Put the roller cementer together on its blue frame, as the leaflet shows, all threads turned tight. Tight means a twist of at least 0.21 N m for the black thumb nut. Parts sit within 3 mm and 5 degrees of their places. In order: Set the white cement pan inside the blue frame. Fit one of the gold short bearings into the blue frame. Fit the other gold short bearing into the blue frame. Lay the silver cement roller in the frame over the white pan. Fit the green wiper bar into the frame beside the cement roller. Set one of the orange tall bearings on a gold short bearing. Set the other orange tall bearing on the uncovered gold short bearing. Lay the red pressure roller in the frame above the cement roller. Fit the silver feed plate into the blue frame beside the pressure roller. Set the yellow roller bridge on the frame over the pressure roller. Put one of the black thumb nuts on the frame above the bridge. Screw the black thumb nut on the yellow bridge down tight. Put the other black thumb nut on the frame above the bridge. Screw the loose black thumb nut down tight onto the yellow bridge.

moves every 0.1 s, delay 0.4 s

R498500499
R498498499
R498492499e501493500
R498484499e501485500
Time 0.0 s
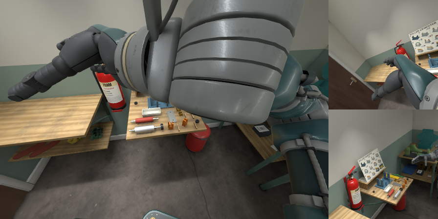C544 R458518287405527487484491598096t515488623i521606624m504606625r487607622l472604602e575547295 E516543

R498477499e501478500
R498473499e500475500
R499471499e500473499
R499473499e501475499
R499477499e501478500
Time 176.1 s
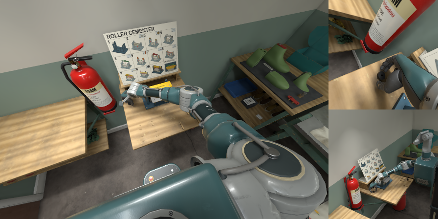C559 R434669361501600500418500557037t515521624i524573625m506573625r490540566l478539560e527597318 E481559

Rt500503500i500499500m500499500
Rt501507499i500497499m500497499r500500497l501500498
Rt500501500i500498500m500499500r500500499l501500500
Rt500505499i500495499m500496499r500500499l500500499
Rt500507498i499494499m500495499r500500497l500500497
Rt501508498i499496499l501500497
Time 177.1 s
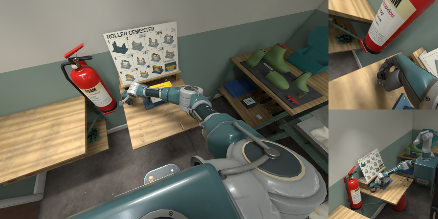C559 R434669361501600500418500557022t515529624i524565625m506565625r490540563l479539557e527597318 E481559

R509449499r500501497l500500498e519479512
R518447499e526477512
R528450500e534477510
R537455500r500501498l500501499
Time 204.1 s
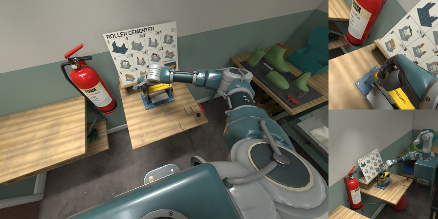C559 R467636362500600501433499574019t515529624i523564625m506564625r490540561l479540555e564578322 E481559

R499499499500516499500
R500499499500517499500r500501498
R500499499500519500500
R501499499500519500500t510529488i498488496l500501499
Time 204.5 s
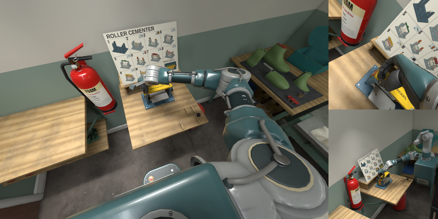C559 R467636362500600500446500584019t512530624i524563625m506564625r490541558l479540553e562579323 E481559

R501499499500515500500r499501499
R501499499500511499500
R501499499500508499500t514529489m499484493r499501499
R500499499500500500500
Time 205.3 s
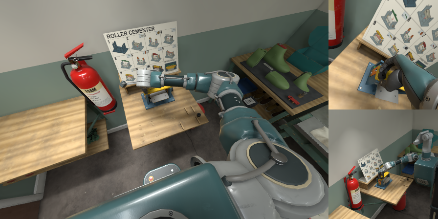C559 R467636362500600500476500597018t508530623i524561625m506565625r489543556l478542551e556582323 E481559

Rt513526491i497489496m500485494
Rt507512497i499495499m500493498
Rt500499500i500501500m499500500
Rm499501500
R500500498t500499500i500502500m500502500
Rt501499500i500502500m500502500
Rt501497500i500503500m500504500
Rt503491500i500509500m500507500r500500503l501498502
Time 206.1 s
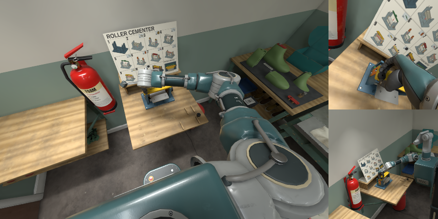C559 R467636362500600500474499597021t509528624i525563625m506566626r489543556l478542551e557582323 E481559

Rt504493501i499510500m500505500r500499504l501497503
Rt504495500i499506500r500498507l501498506
Rt503499500i499501500r500499504
Rt502500500r500500504l500500503
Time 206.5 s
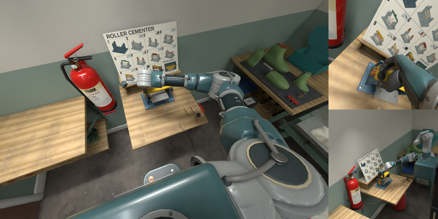C559 R467636362500600500475500597029t510525624i525568625m506570626r489542556l478541551e556582323 E481559

Rr500500502l500500502
Rr500500502
Rr500500502l501500502
hold
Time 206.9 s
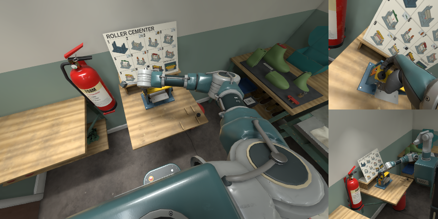C559 R467636362500600500475500597038t514520624i524573625m506573626r490541563l478539557e556582323 E481559

R500495499r500499501
R501483498r500499501
R508474496
R526475491500501500500
R543483487500502500500e542487490
R554492484500502500500
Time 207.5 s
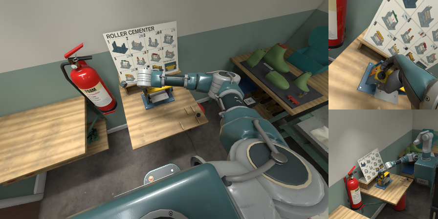C559 R467634361500600500475500597038t514520624i524573625m506573626r490540566l479539559e557581323 E481559

R555498484500502500500
R555504484500502499500
R554506484500502499500
R554509484499502500500
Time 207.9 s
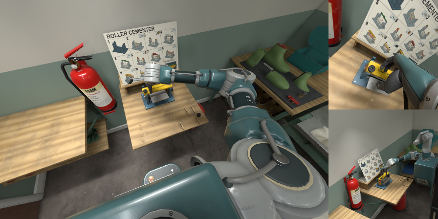C559 R482626358499600501476499597038t514520624i524573625m506573626r490540566l479539559e571576320 E481559

R554510484499503500500
R554512484
R553514484500502499500
R553516484500502499500
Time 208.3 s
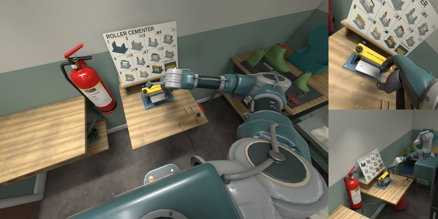C559 R504629352500600500479500598038t514520624i524573625m506573626r490540566l479539559e591573308 E481559

R552517484500502500500
R552519485500502500500
R551522485500502500500
R547525486500502499500
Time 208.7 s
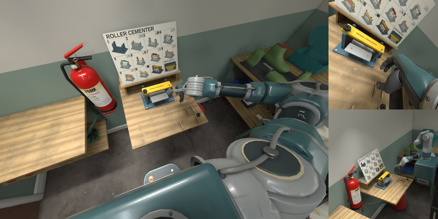C559 R526634346500600500482500598038t514520624i524573625m506573626r490540566l479539559e606566293 E481559

R541526487500502499500
R532526490500502500500
R523525493500502500500
R513521496
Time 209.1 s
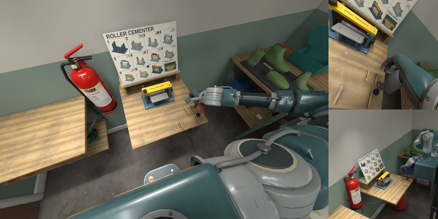C559 R546643340500600500485500599038t514520624i524573625m506573626r490540566l479539559e614557279 E481559

R505516497
hold
R499502499
R499499499
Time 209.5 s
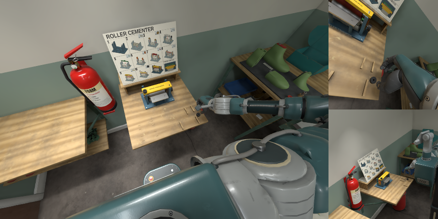C559 R556653338500600500488500599038t514520624i524573625m506573626r490540566l479539559e615555277 E481559

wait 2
R500510499
R500521500501501500500
R500528500
R500527500
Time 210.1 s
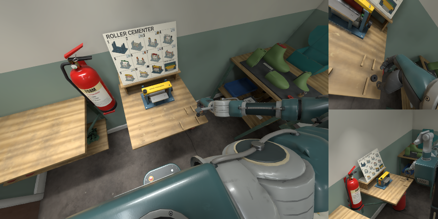C559 R557655337500600500488500599038t514520624i524573625m506573626r490540566l479539559e615556277 E481559

R499522499
R499516498
R499508498
R500502499
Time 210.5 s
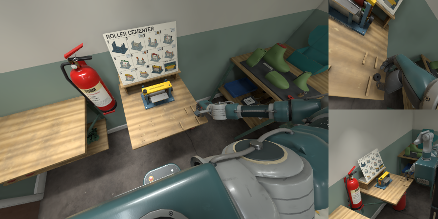C559 R557665338500600500488500599038t514520624i524573625m506573626r490540566l479539559e613561281 E481559

hold
hold
hold
Rt501503500i500498500m501496499
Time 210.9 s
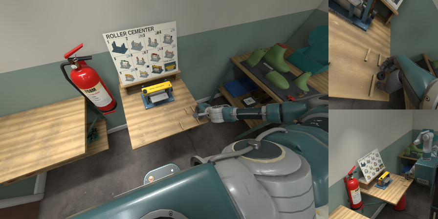C559 R557669338500600500489500599038t514520624i524573625m506573626r490540566l479539559e612564282 E481559

Rt501508500i500492500m501491499
Rt500506500i500494500m500495499
Rt500505500i499498500r500500499l500500499
Rt499500500i500499500m500499500r501500500l500500501
Rt500504500i500496500m500496501
Rr500500501l500500501
Rt500502500i500495500m500496500
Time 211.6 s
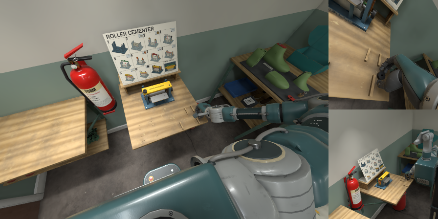C559 R557669338500600500489500599026t515526624i524567625m506566625r490540566l479539559e612564282 E481559

Rt500504499i499499500m500499499r499500500l500500499
Rt501509498i499498499m500498498r500500497l501500497
R499498499t501510497
R499490499t501510498i500495499m500495499r500500497
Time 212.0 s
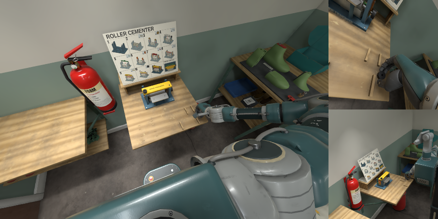C559 R557669338500600500489500599023t515527625i524565626m506565626r490540566l479539560e612564282 E481559

R499478500500499500500m500495499r500500497l501500497
R498465502500495500500r500500497
R493457504500491500500r500500497
R485453510500488500500r500500497l500500498
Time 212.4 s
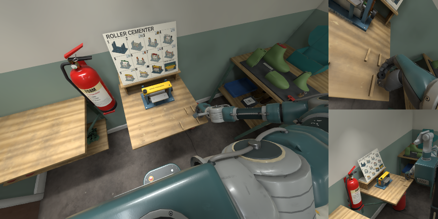C559 R557669338500600500489500599022t515529624i524566625m506565625r490540564l479539558e612563282 E481559

R477454517500486500500
R470459523500485500500r500501497l500500498
R466464525500485500500
R463470527500485500500
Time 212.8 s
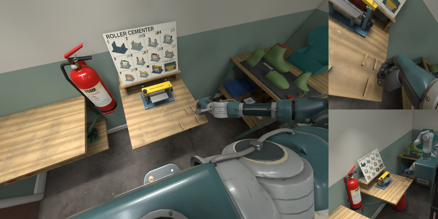C559 R555655339500600500481500598021t515528624i524565626m507564625r490540560l480539555e615555277 E481559

R461473529500485500500r499501499l500501499e488512526
R459478530500485500500
R458480531501485500500
R458485530500485500500r500501499l500501499
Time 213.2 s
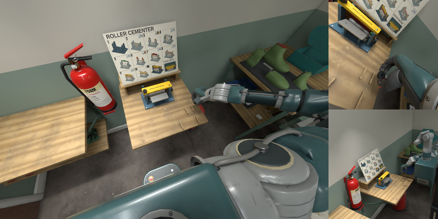C559 R544639348500600500461500592021t515528625i524565626m507564625r491540558l479539553e613558281 E481559

R458487531501485500500
R459491530501486500500
R462496527501488500500i499495498r500502499l500501499
R468501522500490500500
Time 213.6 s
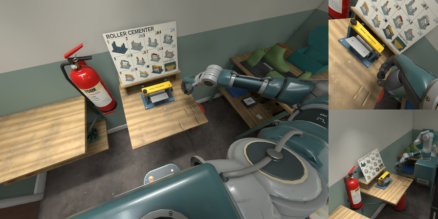C559 R528631361500600500443500582021t515528625i524565626m507564625r490541557l479540552e605563295 E481559

R475505517500492500500
R484508510501494500500
R491509505501496500500
R497507500
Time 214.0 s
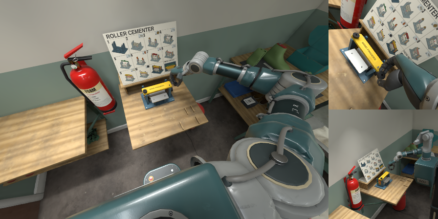C559 R512628373500600500428500570021t515528625i524565625m507564625r490543556l478541551e593568307 E481559

R499502499500499500500
hold
hold
hold
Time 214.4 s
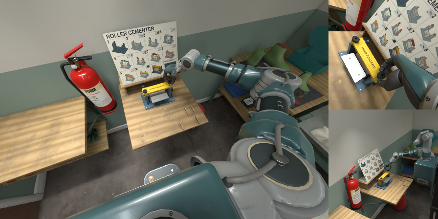C559 R506631377500600500423500564021t515528625i524565625m507564625r490543555l478542550e588571311 E481559

hold
R500500498502500499500
R500501497503500498500
R500504496502500498500
R500505497
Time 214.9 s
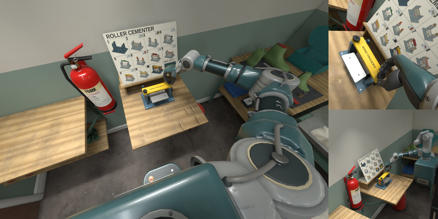C559 R506632377500600500423500563021t515528625i524565625m507564625r490543555l478542550e588571311 E481559

R499506498500500499500
R499506499
R499506499
R500505498
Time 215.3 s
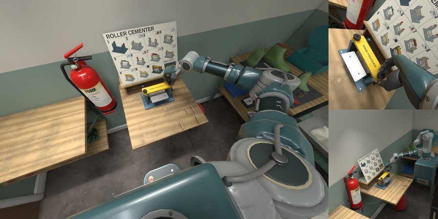C559 R507633377502600503423500563021t515528625i524565625m507564625r490543555l478542550e588571310 E481559

hold
hold
R500501498500516500500e500507498
R500501498500533501500
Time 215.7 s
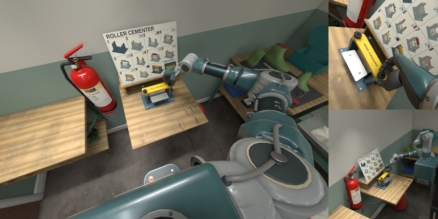C559 R507636377503600503423500563021t515528625i524565625m507564625r490543555l478542550e588572310 E481559

R500501497501542501500
R500501498501544501500
R499501498501545501500
R499501498501545501500
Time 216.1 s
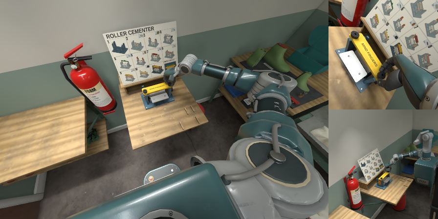C559 R507635377503600502437500578021t514529624i524565625m507565625r490543555l478542550e588574310 E481559

R499501498501545500500
R499501498501543500500i499495499m499494498
R499501498501529500500
R500501498501513500500
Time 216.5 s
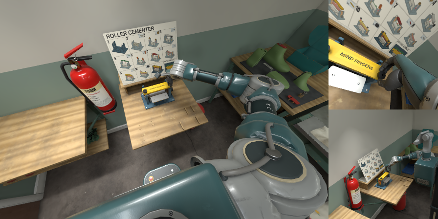C559 R507635377502600502492498600021t514529624i524565625m507565626r490543555l478542550e582580313 E481559

hold
hold
hold
R499499499500500500500
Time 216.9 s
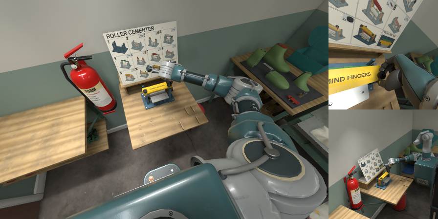C559 R507635377502600503533497594021t514529624i524565625m506565625r490543555l478542550e573584316 E481559

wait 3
Rt501506499i499497500m500497499
Rt500501500i500499500m500499500
Rt500499500i500501500m500501500
Rt500499500i500501500m500501500
Rt500498500i500502500m500502500
Rt500498500i500503500m500503500
Rt500494500i500506500m500506500r500499502l500499501
Rt500495500i500504500r500496504l501498505
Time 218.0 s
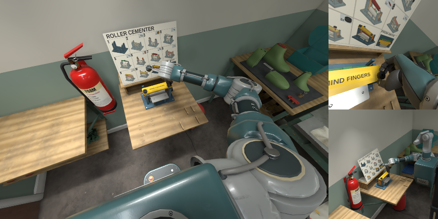C559 R507635377502600503533497594025t514527625i524567626m506566626r490543555l478542550e573584316 E481559

Rr500499505l500499504
Rt501499500r500499503l501498504
Rr500500506l501499504
Rl501499504
Rr500499505l500500504
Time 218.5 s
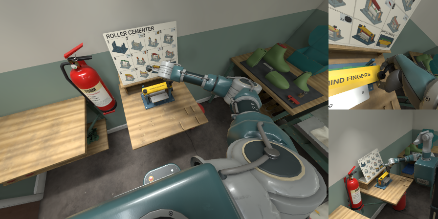C559 R507635377502600503533497594035t514522625i524572626m506572626r490541559l478540554e573585316 E481559

R499499499499500501500r500500502l500500502
R499498499498494502500
R500498499498477502500
R501499499499459500500
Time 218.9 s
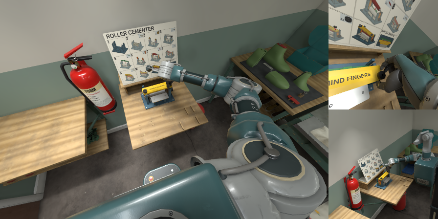C559 R507635377502600503533497594036t515521625i524572626m506572626r490540565l479539559e573584316 E481559

R501499498500450500500
R500498499501450500500e528481488
R499498499501453500500
R498498500501455500500e512483497
